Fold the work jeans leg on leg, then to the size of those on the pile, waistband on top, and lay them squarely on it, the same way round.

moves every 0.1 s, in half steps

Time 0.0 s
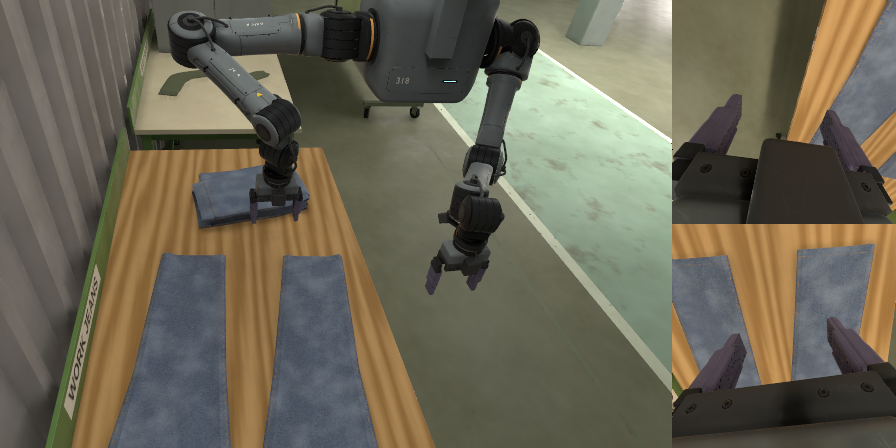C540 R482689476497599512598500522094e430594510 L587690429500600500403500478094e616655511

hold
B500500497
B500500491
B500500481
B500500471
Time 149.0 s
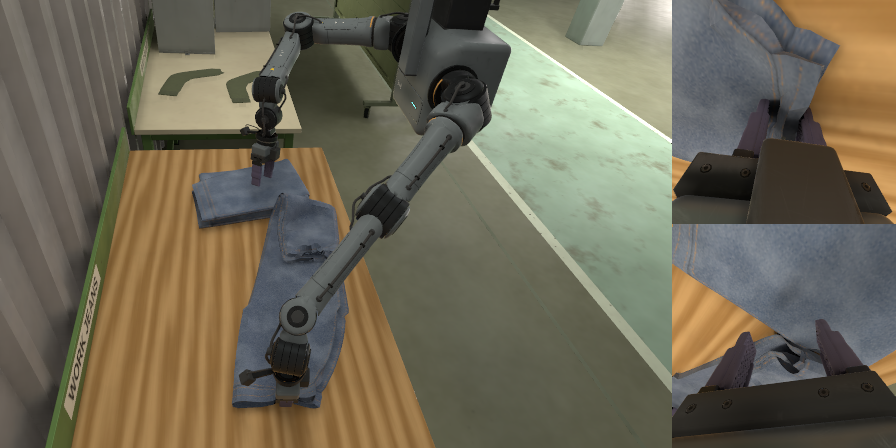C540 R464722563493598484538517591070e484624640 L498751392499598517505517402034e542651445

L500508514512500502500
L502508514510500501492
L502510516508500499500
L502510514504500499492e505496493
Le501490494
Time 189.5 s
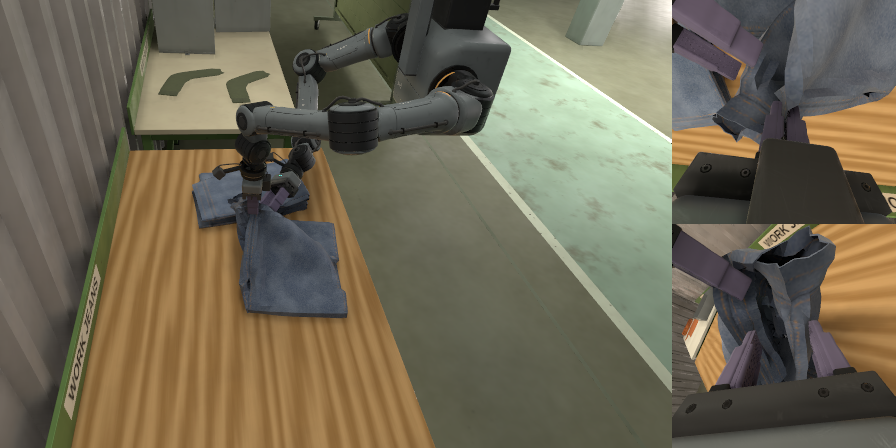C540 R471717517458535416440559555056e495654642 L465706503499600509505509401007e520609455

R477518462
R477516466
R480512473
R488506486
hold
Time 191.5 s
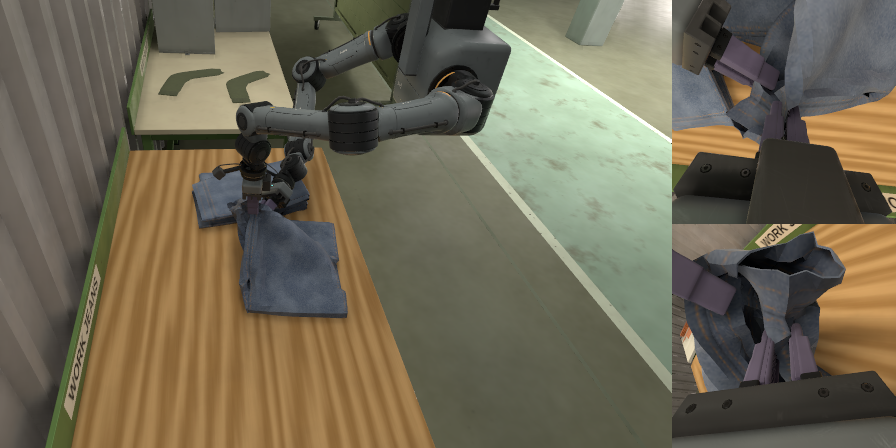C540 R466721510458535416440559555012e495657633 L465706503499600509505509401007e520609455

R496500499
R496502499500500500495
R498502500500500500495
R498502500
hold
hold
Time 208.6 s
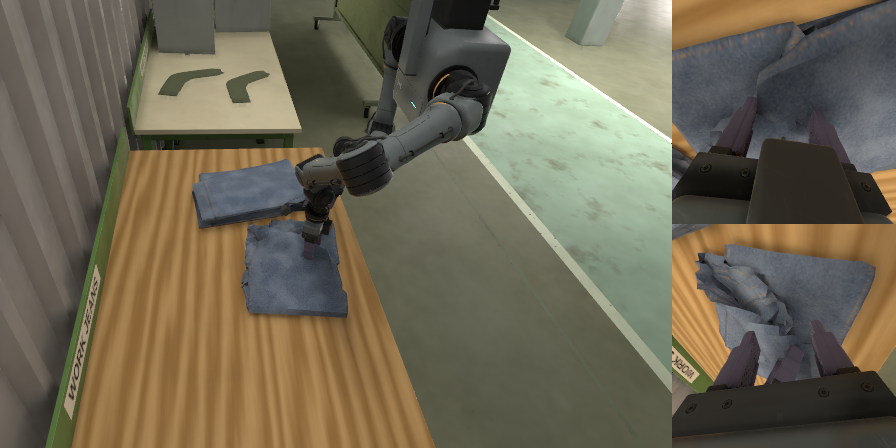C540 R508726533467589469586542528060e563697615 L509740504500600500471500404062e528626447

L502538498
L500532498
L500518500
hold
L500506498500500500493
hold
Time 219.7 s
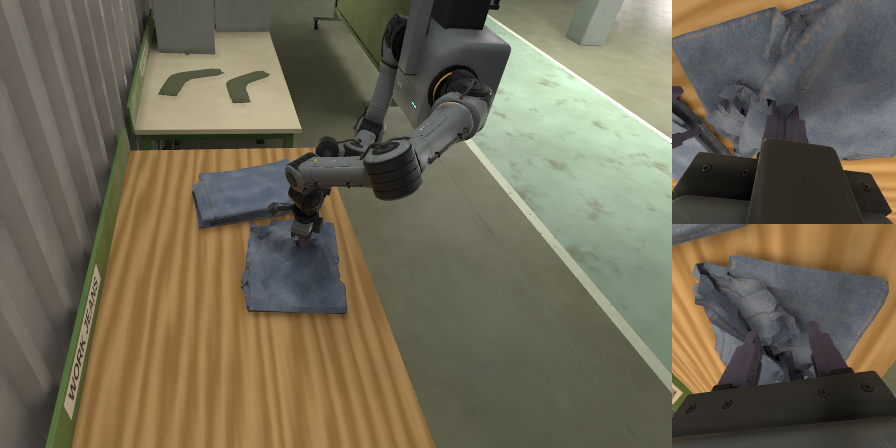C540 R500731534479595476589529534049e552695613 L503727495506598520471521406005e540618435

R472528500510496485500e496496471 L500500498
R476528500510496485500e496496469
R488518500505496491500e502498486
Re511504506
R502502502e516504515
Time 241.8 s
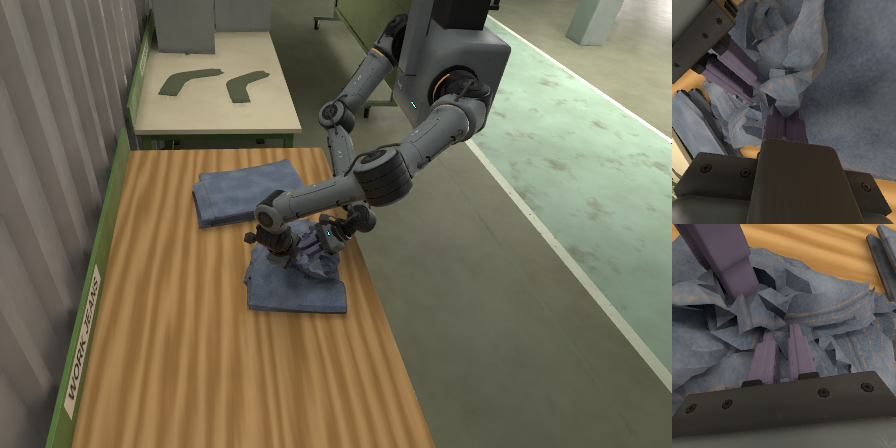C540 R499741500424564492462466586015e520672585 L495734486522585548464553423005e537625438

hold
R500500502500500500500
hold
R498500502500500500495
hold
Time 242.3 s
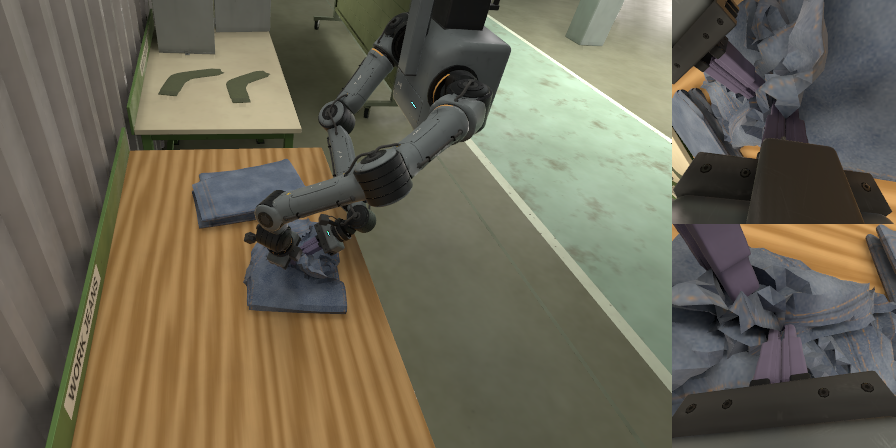C540 R499741500424564493462465586004e520672585 L495734486522585549464553423005e537625438

hold
hold
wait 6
L500500498500500500510
hold
R498502502
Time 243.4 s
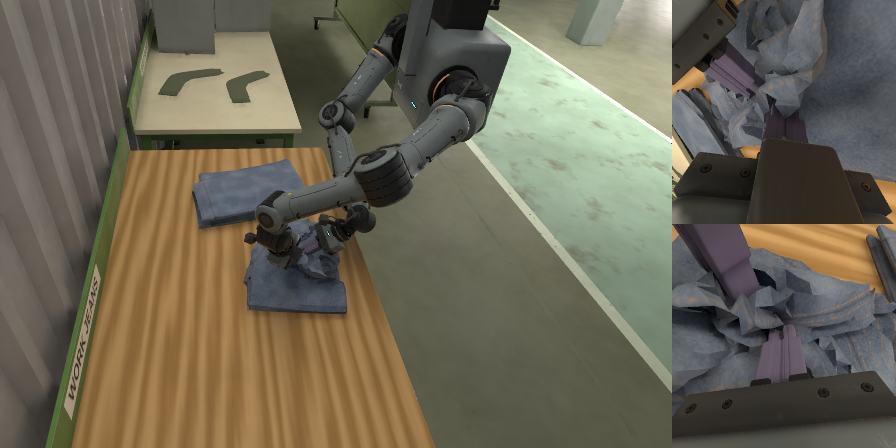C540 R499741499424564492462465586004e520672585 L495734486522585549464553423005e537625438

hold
R498500502500500500490
hold
R500500500
hold
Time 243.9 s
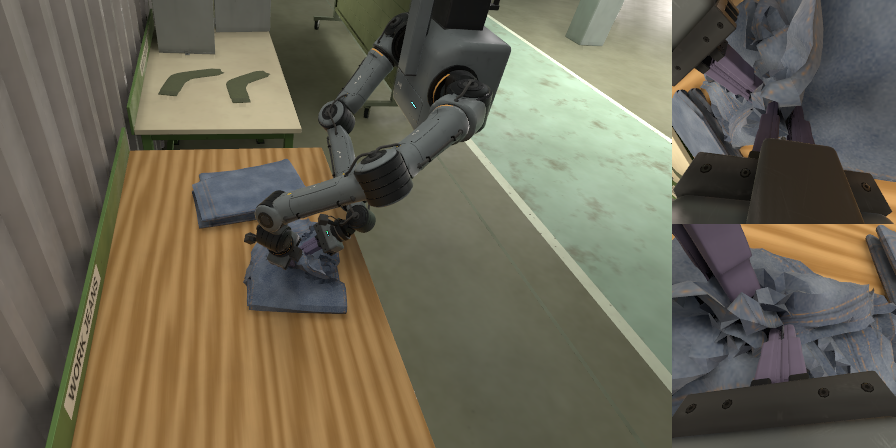C540 R499741500424564493462465586004e520672585 L495734486522585549464553423015e537625438

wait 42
L500500500500500500513
hold
hold
hold
hold
hold
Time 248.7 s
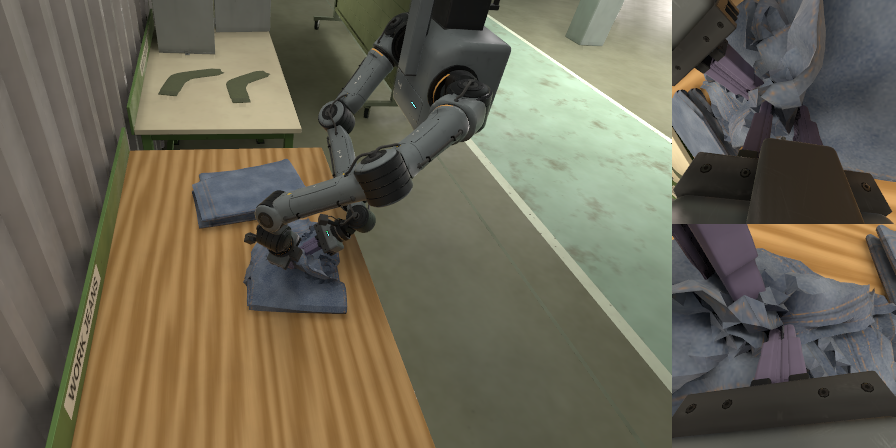C540 R499741500424564493462465586004e520672585 L495734486522585549464553423028e537625438

L500498500500500500510
L498496498
L497492495500500500506
L497488493
L496480489500500500504
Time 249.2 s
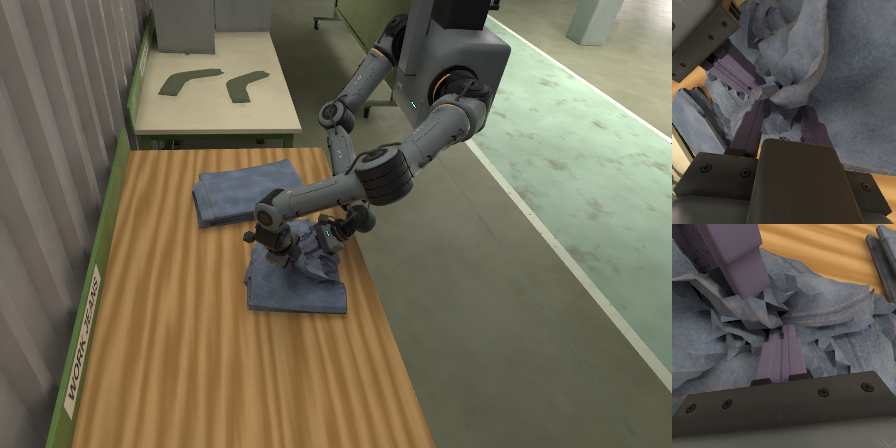C540 R499741500424564493462465586004e520672585 L494732485522585549464553423048e537624438

L494474485
L492470483500500498504
L490468482e498474500
R501496504502498500500 L490474486498500500500
R503490509504496501500 L491484493496498501500
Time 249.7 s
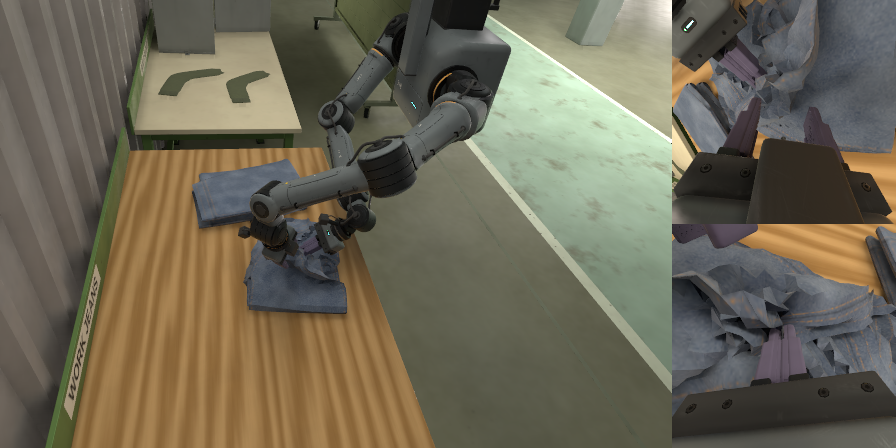C540 R499740500424564492461464585004e519672585 L492724480522585548464553423052e537619437

R504484513508494501500 L490490497496496501500
R508482515510490501500 L486490498493496503500
R508480515510488501500 L484488498493496503503
R507480519510488499500 L484488498493494503500
R509482520512488500500 L484488500491492503500
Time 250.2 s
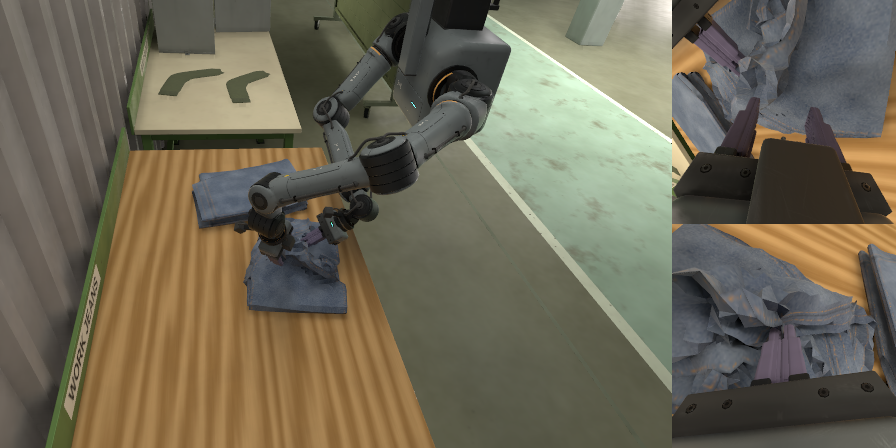C540 R501735505424565490453457577004e515672591 L488721480517588544467547418055e538617436

R509486520514486502500 L484488500490492502500
R507490519514486502500 L482486501490494502500
R505496521514486502500 L479486503491492503500
R505500523516484500500 L479486505491492503500
R505500521516482500500 L481488503489492504503
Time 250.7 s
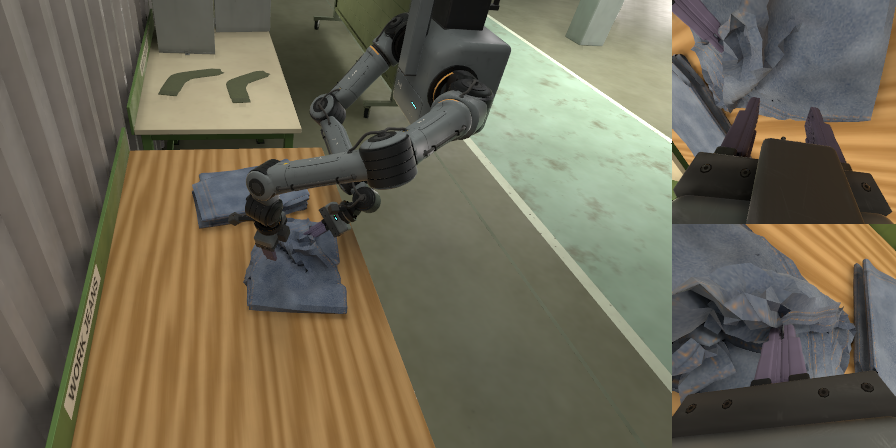C540 R503733510425565489445447564004e513672596 L483718480513592537472539412055e537614437

R505500521516482500500 L479488505489492504500
R505500521516482502500 L479488507490490502500
R505500521518482503500 L480490509487490504505
R503500523518482501500 L481492507487492504500
R503500523516482500500 L482492510490492502500
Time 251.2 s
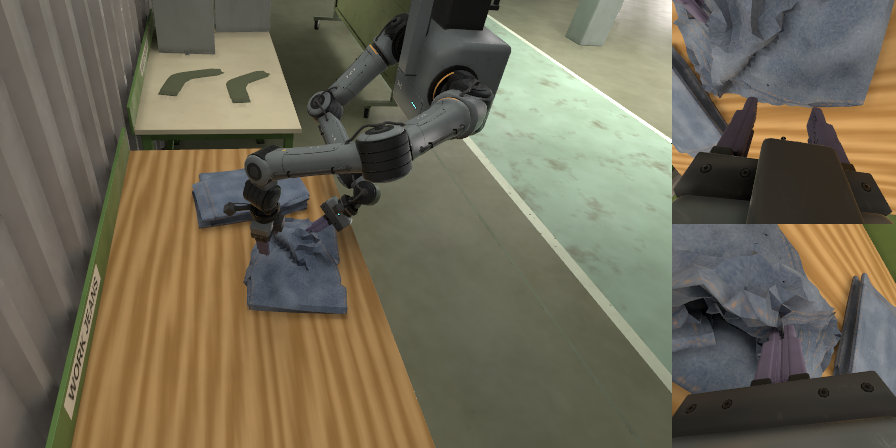C540 R505733516426566486435437543004e510672602 L477715482506596526479527406060e535612439

R503500523516482500500 L482494511490490501500
R503500523518482501500 L482496515488490498500
R503502523518482503500 L483496518488490498500
R501502522518482503500 L482494524490490499503
R500502524516484500500 L482494524490490499500
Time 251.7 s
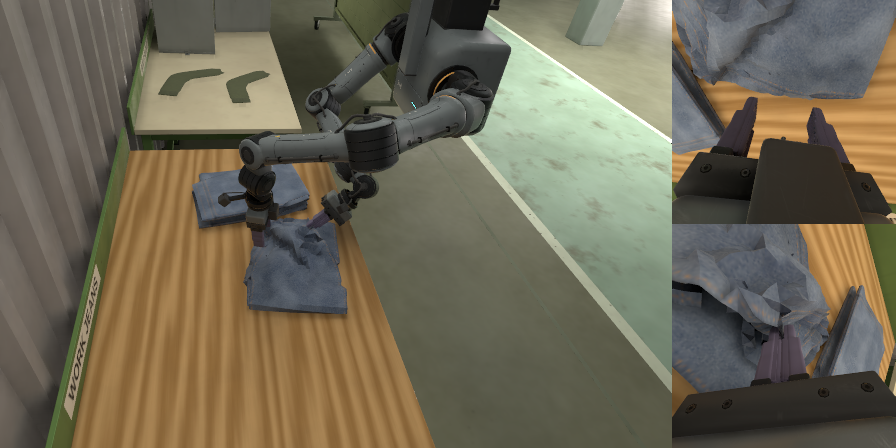C540 R505733523428568484431431520004e509672608 L472713487505598517489518402060e529611444

R500502524516484500500 L482496528490490501504
R498506524516484502500 L483498530490490501500
R499508522514484502500 L485498530490492499503
R498512524514484500500 L483496530490492499500
R498514524514486500500 L485496530490492499500
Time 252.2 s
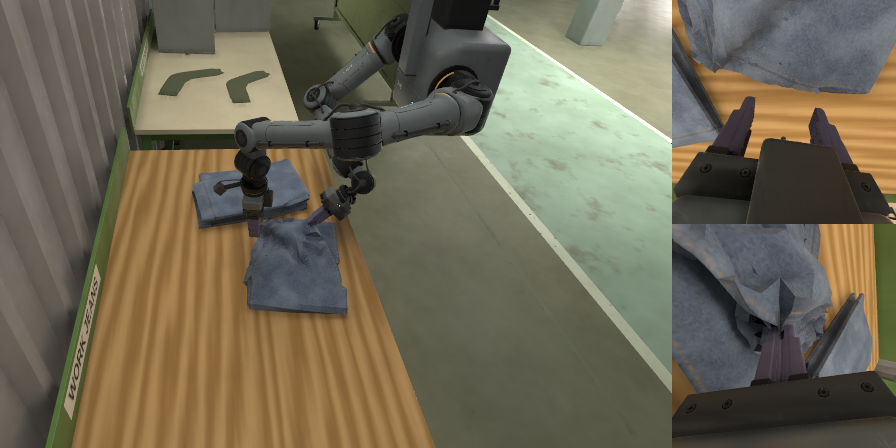C540 R505736529430569482430429500004e507672614 L468712495504600508498508400065e522611453

R501514522514486500500 L487498530492492499500
R499514522512488500500 L488500527492492499500
R497514520510490501500 L488500525494494499500
R497512518510490501500 L490500525494496499503
R498510514510490499500 L493500521494496499500
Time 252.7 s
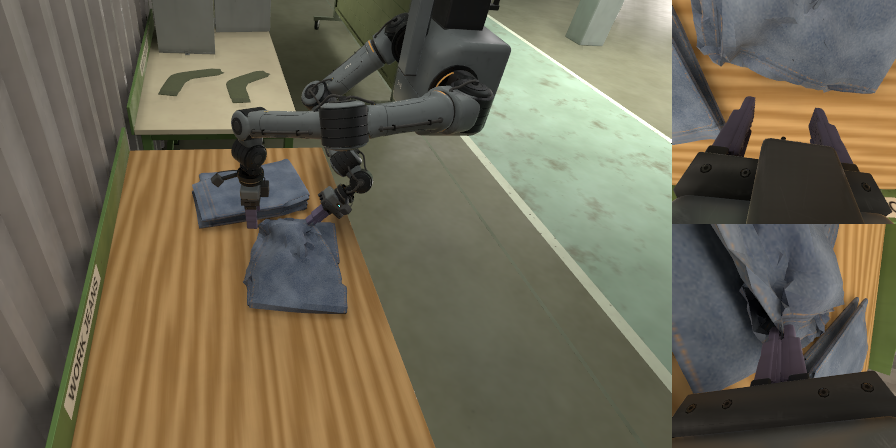C540 R504739534431570482431429485004e505670617 L465712502505600502504501400065e516611462

R498508512 L493500517496496499500
R499504506502498500500
hold
hold
hold
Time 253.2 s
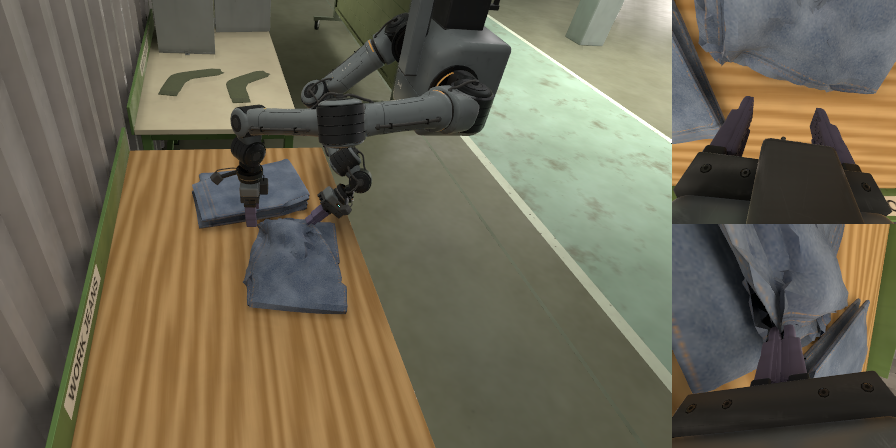C540 R504740535432571482432429482004e504670617 L464712504505600501505500400068e514611464

hold
R502500502 L501502510
R505502505 L503504521500500500505
R507502507500500502500 L504506531
R507502505 L503508535500500500509e489502521
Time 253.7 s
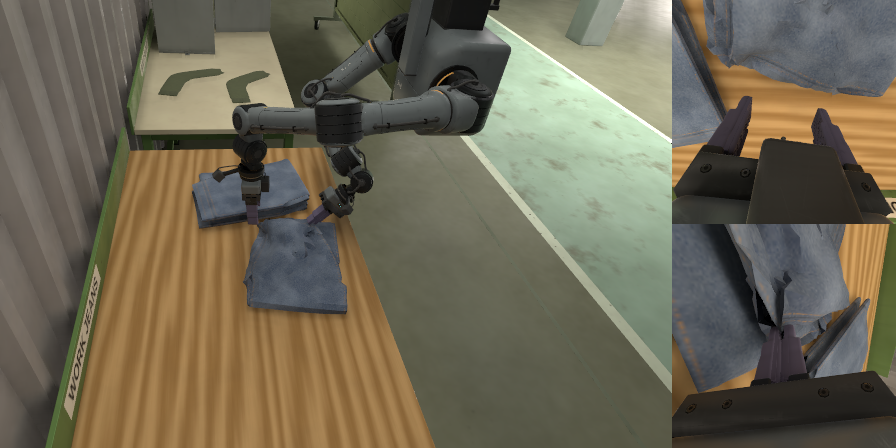C540 R506740536431570481432429483004e504670617 L465713509505600501505500400077e513612466

R507502505500500502500 L504508539e487502522
R509504507502500502500 L504510541500500500504e490508525
R511504506501500504500 L505512545e486508528
R511504506 L505510547500500500503
R509504505500500502500 L503508545
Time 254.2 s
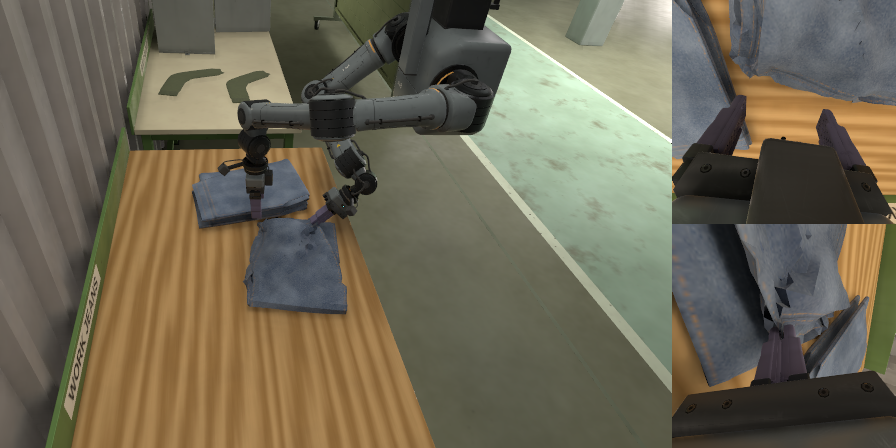C540 R508741537429568482434427483004e504669616 L466716520505600500505500400084e510614474

R509504507500500502500 L504508543500500500504
R509502505 L504508539
R509502505500500502500 L503510537
R507504505 L502508531
R505502505 L502504525
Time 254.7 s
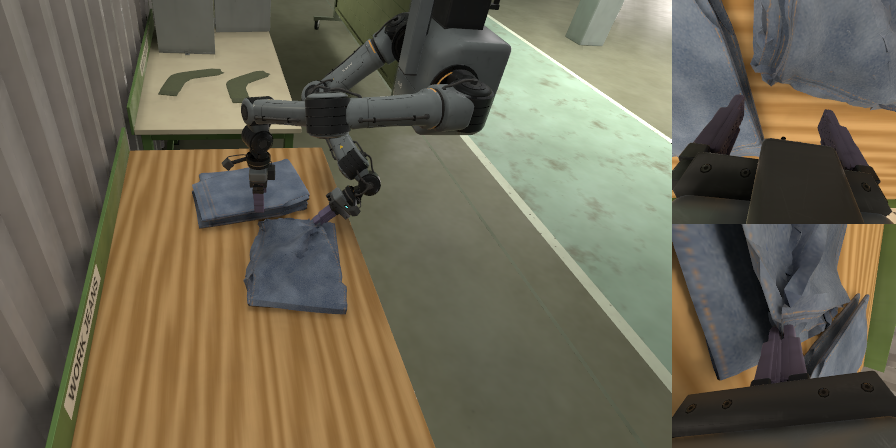C540 R510742539428567481435426483004e505669615 L467718530505600500505500400088e508616481

L502502512
L501502504
hold
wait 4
R502502502
hold
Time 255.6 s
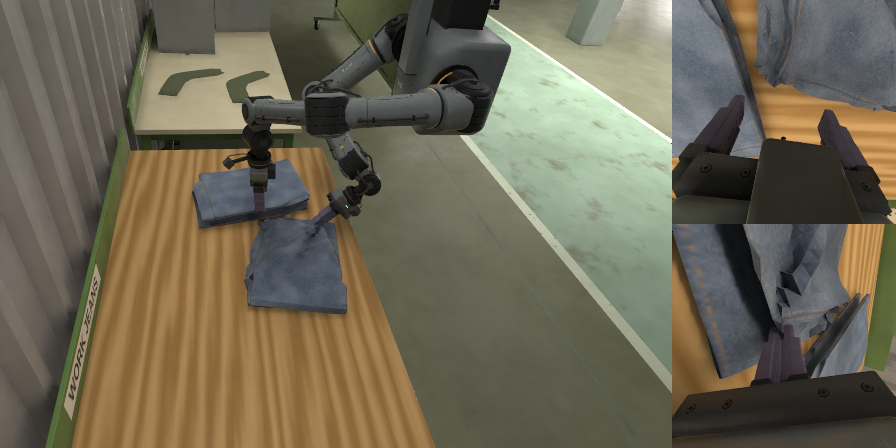C540 R511742539428567481435426483004e505669615 L467718531505600500505500400088e508617482

hold
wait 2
L500510498
L503520494500502502500
L505528491
L504534488502502502500
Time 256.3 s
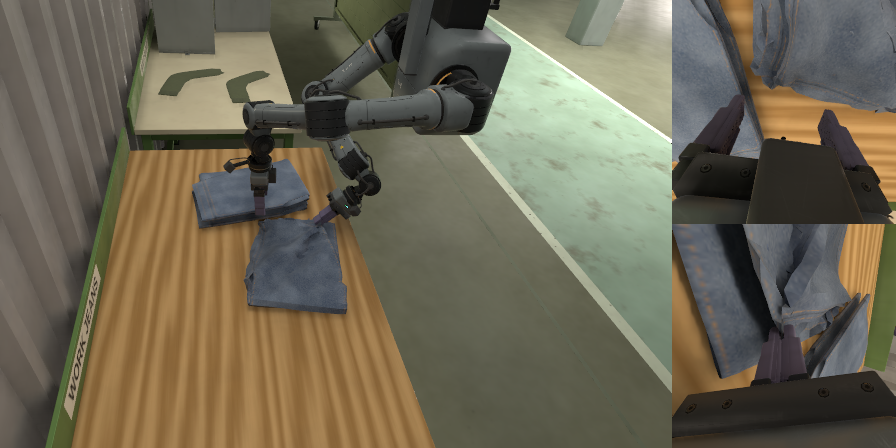C540 R511742539428567481435426483004e505669615 L467722530505600500504500400088e508619482

L503538490501504504500
L503542490499504504497
L503546490499504504500
L503546492499504504496
L503546494499504504500
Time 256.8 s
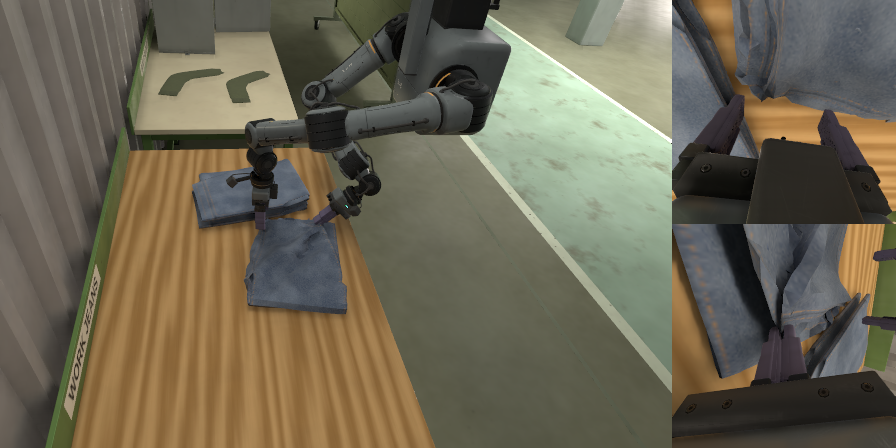C540 R511742539428567481435426483004e505669615 L468734527501600500500500400088e509625481

L501546496502504502500
L500546500
L500542500500502502500
L500540500
L500538500
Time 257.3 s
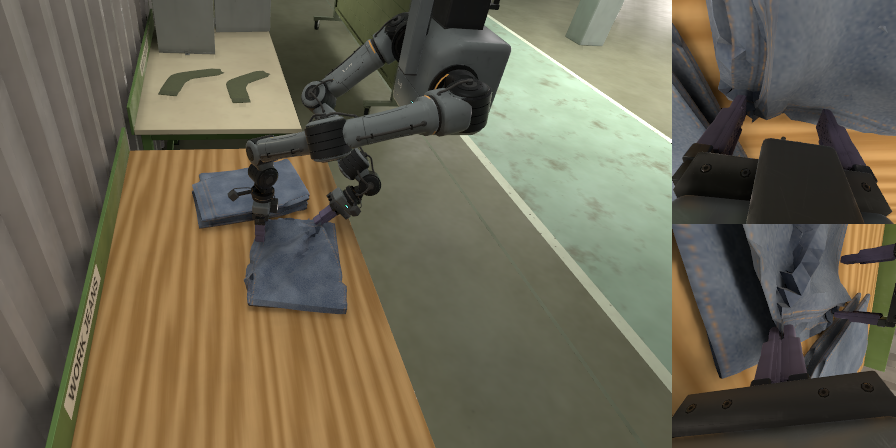C540 R511742539428567481435426483004e505670615 L468746527500600500498500400084e510633483

R500498502502500502500 L500530502
R500498502506500503500 L500524502
R500500502508500501500 L494514501
R500500502510500501500e507510509 L490506499
R499498504510500503500e507512507 L486502500
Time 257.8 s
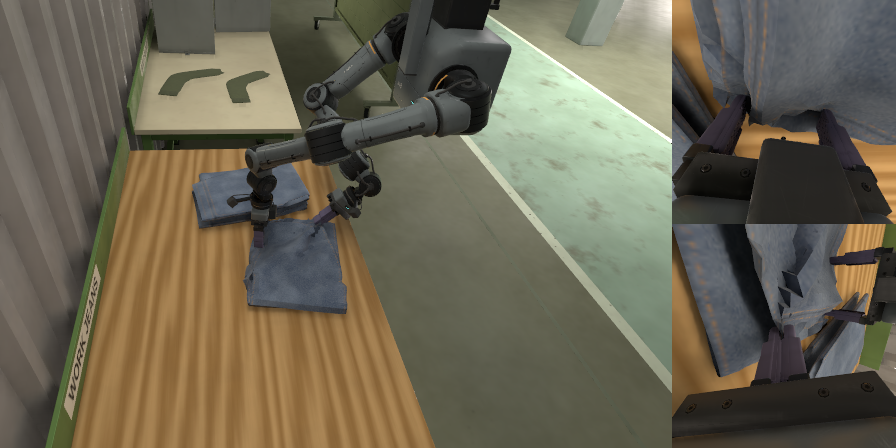C540 R510742539427567485436426479004e506672616 L467751527500600501498501400084e510637486

R499498504510500503500 L484500500
R500498502512500502500 L486500500
R500498502512500502500 L484502500
R498500502510500503500 L486502500
R498498502510500503500 L486500500
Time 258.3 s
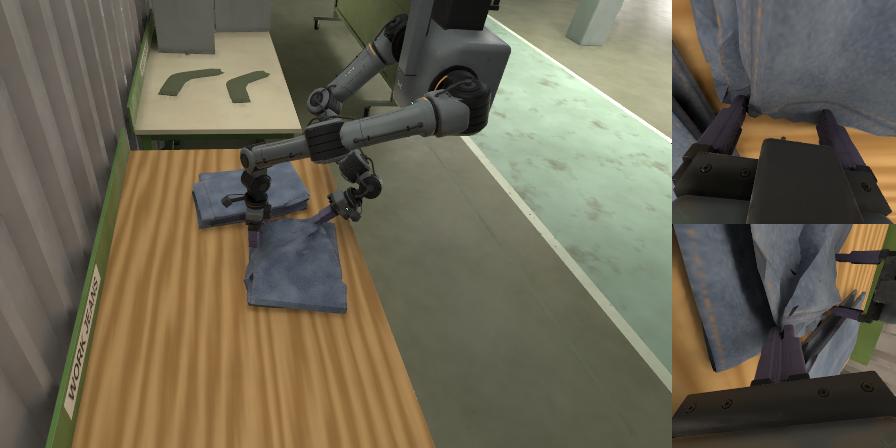C540 R510742540425566491438427472004e510676616 L463751527500600501498501400084e510637489

R500498500510500503500 L484500500
R502500502508500501500 L486502500
L492502501
L496500501
R500500502
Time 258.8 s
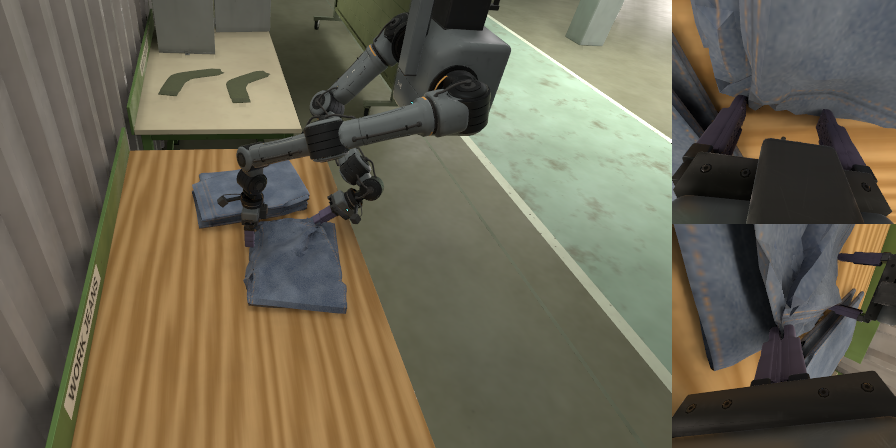C540 R510741540425566495439427468004e512677616 L460751526500600501498501400084e510638492

hold
L500498502500500500497
L502488502500506500500
L502474500502512500493
L502466500502516500500
L502462500502518500496e494462483
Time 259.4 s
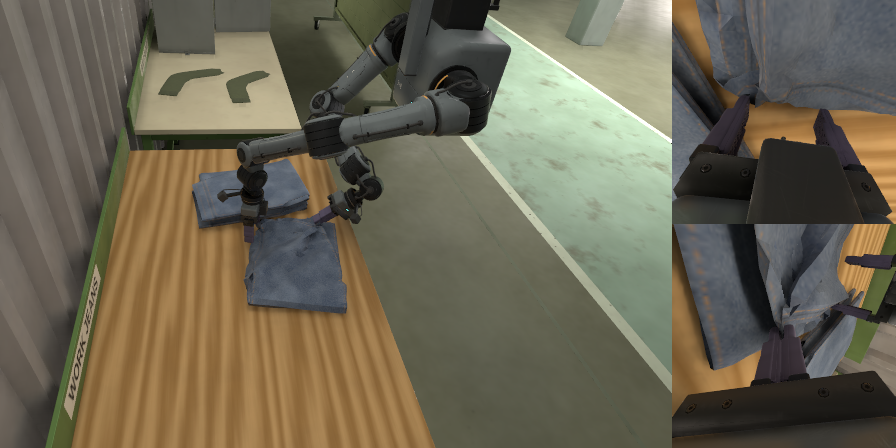C540 R510741540425566495439428468004e512677616 L461746527500600501490501401077e509634489

L503462505504520499500
L503466505504522499500
L504480503502526498500
L504490503502528498496
L505494505503528496500
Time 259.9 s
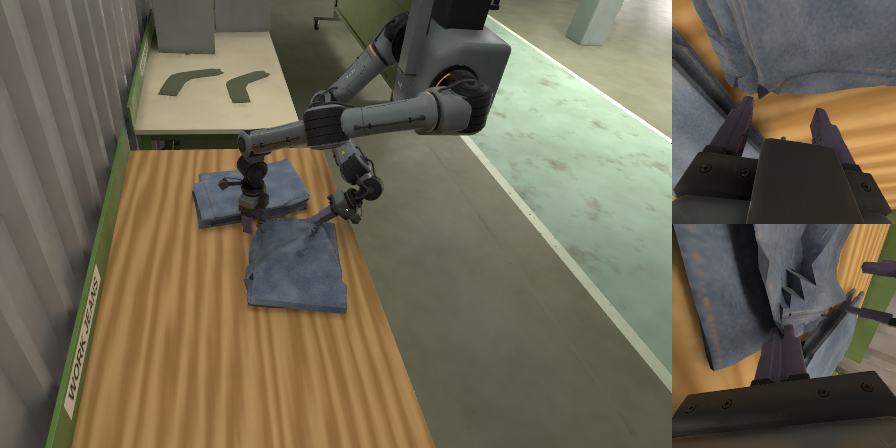C540 R510741540425566495439428468004e512677616 L462739527501600504468504406069e508626486

L505494505503528496497
L503496507503530496500
L503496507503530496500
L505496507503532496500
L505496507503532496496
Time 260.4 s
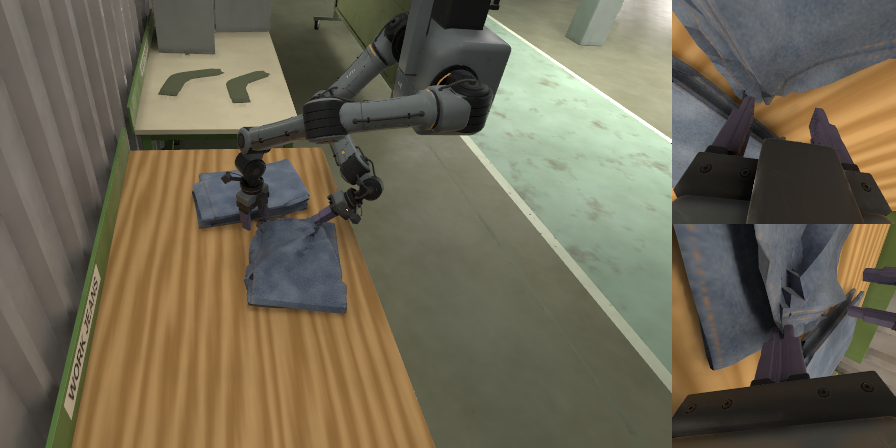C540 R510741540425566495439428468004e512677616 L463738529506600505445508417066e507624489

L505496509505532497500
L503496507505532497500e497504508
L503496509503532496500
L505498509503532496496e495504518
L502498510503532496500e499504518
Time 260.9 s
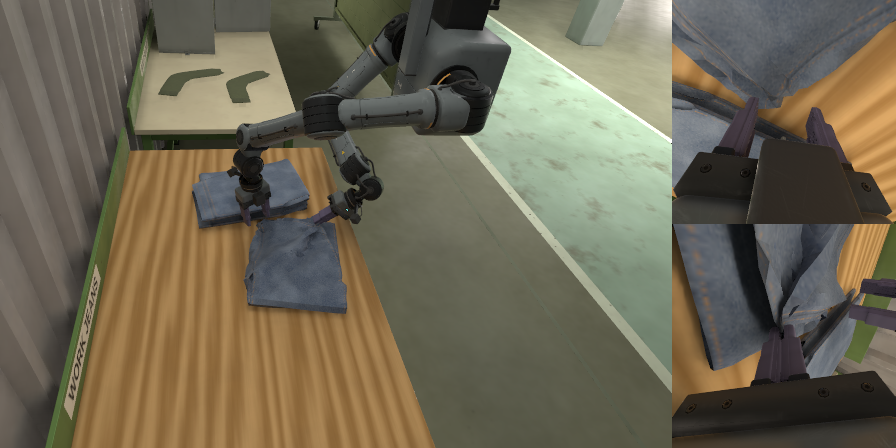C540 R510741540425566495439428468004e512677616 L464737531511599506420513441058e506624493

L503498509503532496500e497508518
L505500509503530496500e497508518
L505500509503530496496e497510518
L503500509503528496500e499506520
L501500510503526496500e501502522
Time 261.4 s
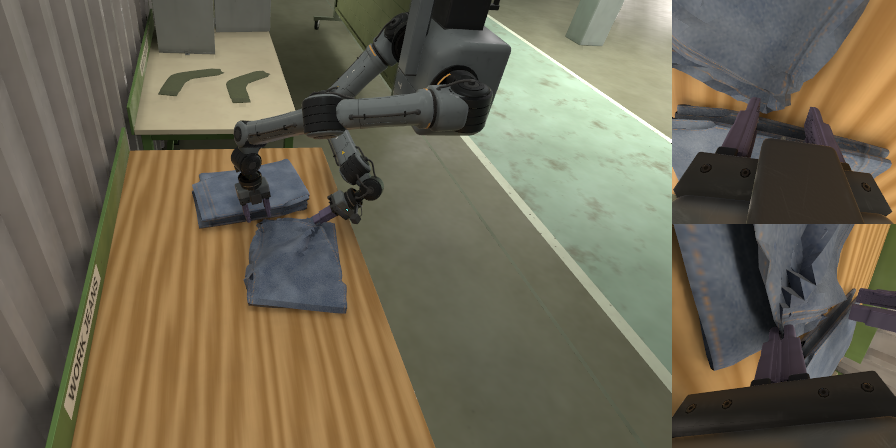C540 R510741540425566495439428468004e512677616 L465737533516599504408516465054e506626497

L501498508503526496500e499504522
L501498508502524498497e500508516
L501500508502520498500e500504516
L503500509500520498500e499504520
L501500508500518498500
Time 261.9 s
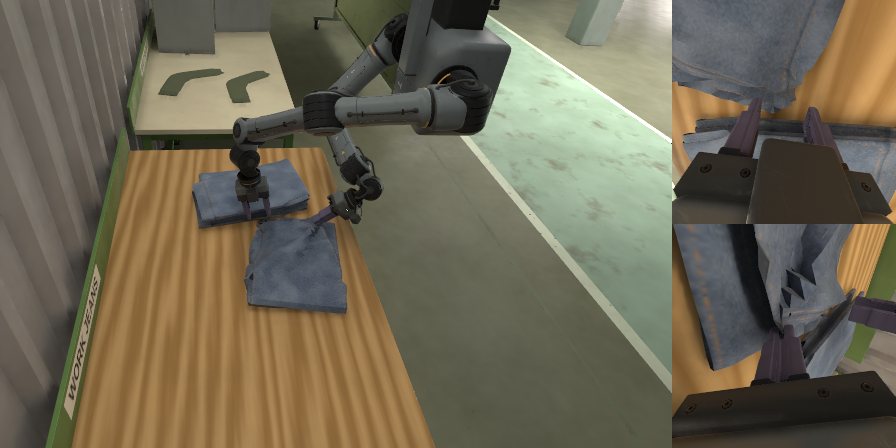C540 R510741540425566495439427468004e512677616 L465737535519598502403519486051e506627503

L501500506502514498500
hold
L500500500500502500500
hold
hold
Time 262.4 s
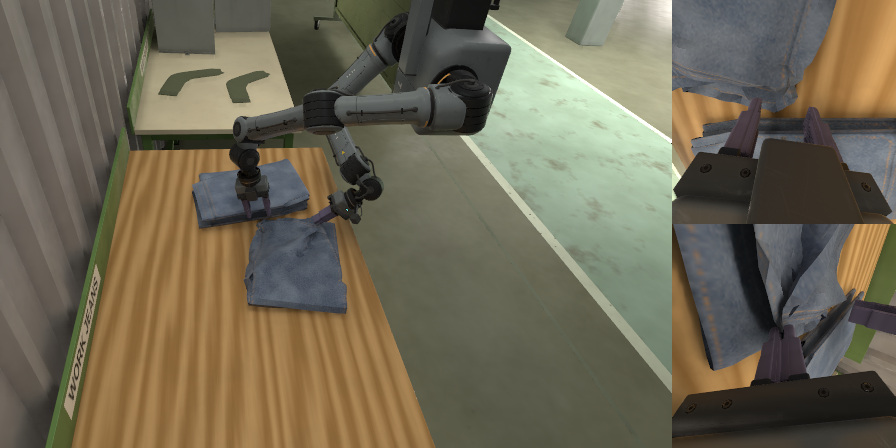C540 R510741540425566495439428468004e512677616 L465736536520598502402520495051e506627504

L502500502500494498500
L502502502500490498497
L502506502500486498500
L504508503500482498500
L503510505500480498500
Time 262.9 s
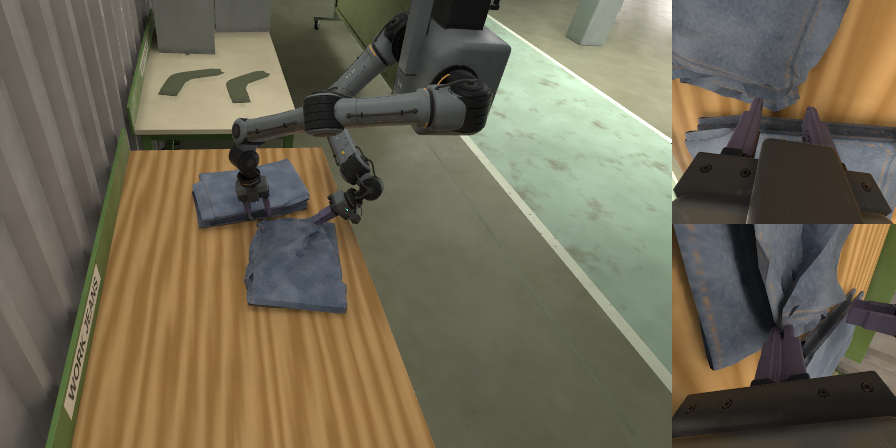C540 R510741540425566495439428468004e512677616 L466737537522598504404522485048e506629504

L501514504500480498500
L500520502500480498500
L500522502500480498500
L500528502500488498500
L500536502500496500497
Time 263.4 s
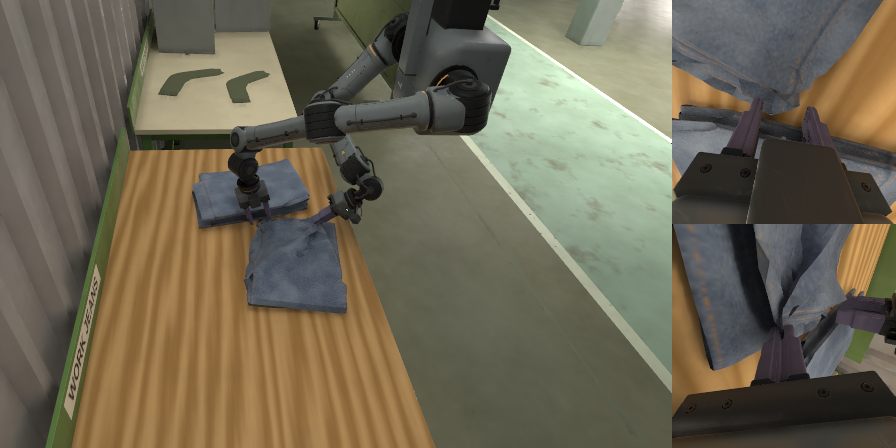C540 R510741540425566495439428468004e512677616 L466743537523597508408524469048e508635506

L500540502
L500536500
L500522500
hold
hold
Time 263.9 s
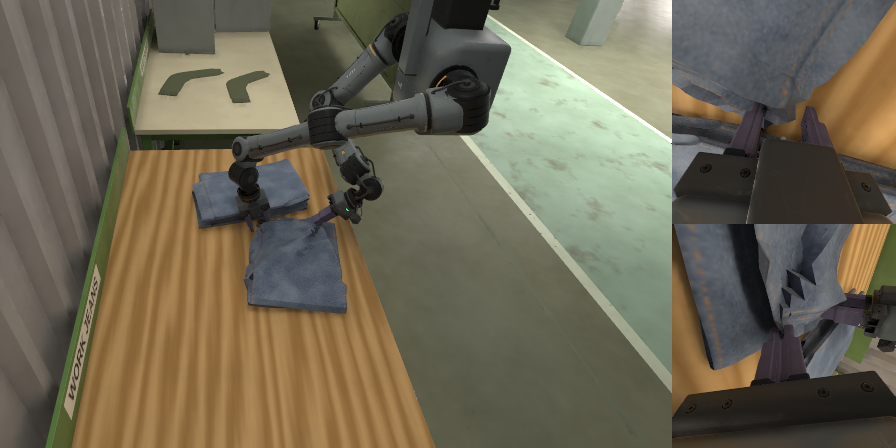C540 R510741540425566495439428468004e512677616 L466750538523597508408524468045e510641511

L500500500500500500493
L500500500
hold
hold
L500500500500500500493
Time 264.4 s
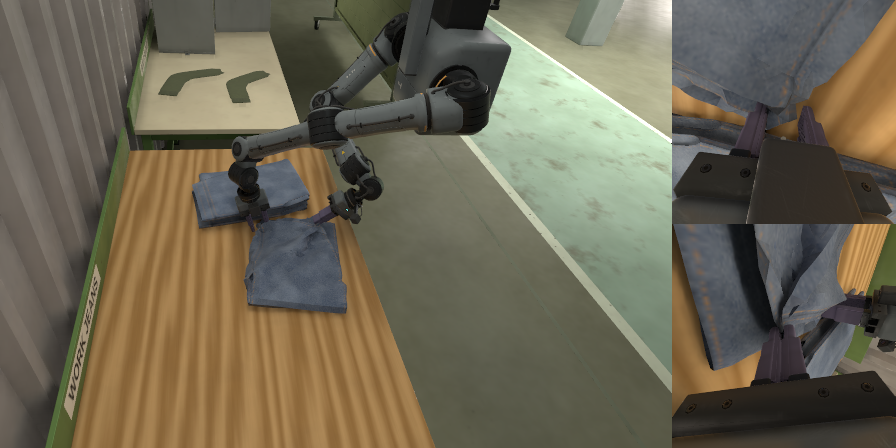C540 R510741540425566495439428468004e512677616 L466750537523597508408524468032e510641511

hold
L500500500500500500492
hold
L498500500500500500492
hold
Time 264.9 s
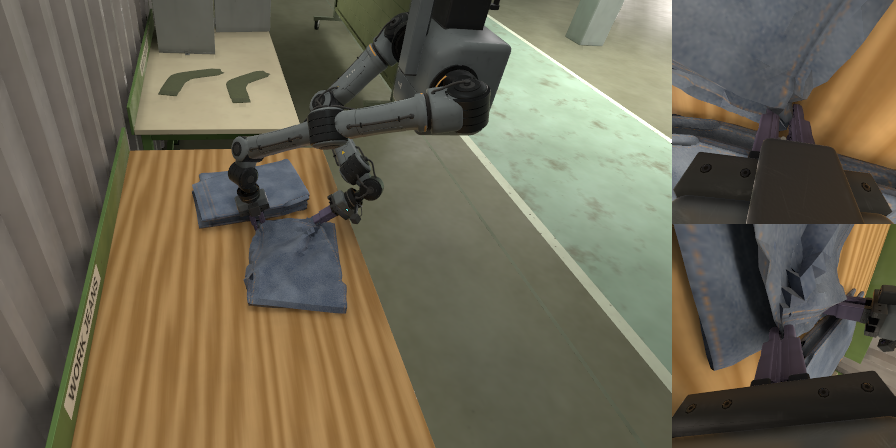C540 R510741540425566495439428468004e512677616 L466750537523597508408524469015e510641511

L500500502
hold
L500500502500500500493
hold
L500500500
L500500500500500500495
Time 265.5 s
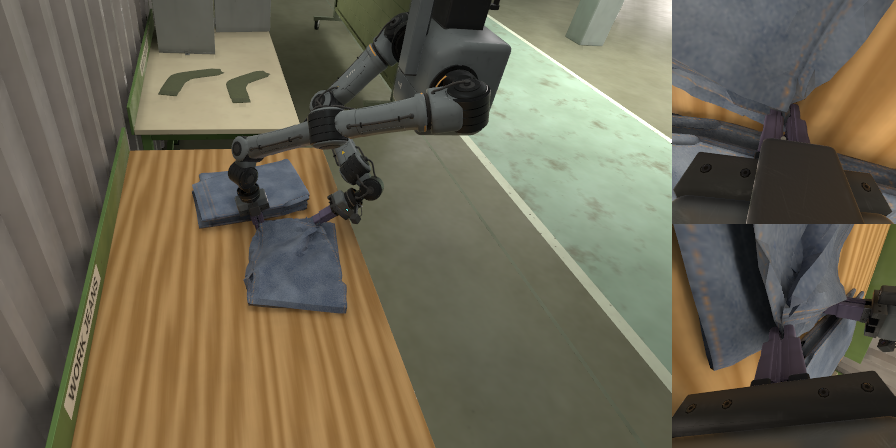C540 R510741540425566495439428468004e512677616 L466750537523597508408524469008e510641511

hold
hold
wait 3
L500500500502500500500
L498496500506500501500
L498492500508500503500
